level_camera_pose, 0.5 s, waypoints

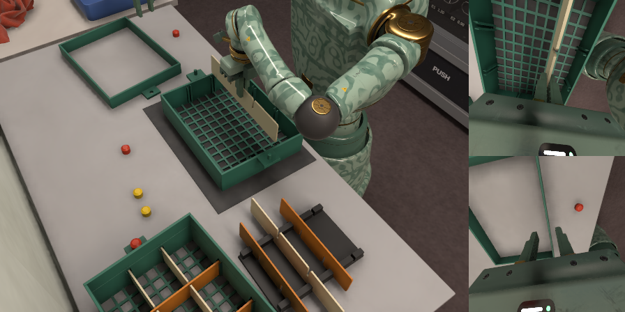R -283 787 1216, 0 100 1, 72 -1 69, 34. L 23 799 853, -1 100 -1, 84 1 54, 3. Base. Camera 935, 0 79 62, 100 0 0
R429697554500600501572499569034 L506700463499600499584501554003 B500500500

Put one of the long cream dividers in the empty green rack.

L506706464500600500585500553000
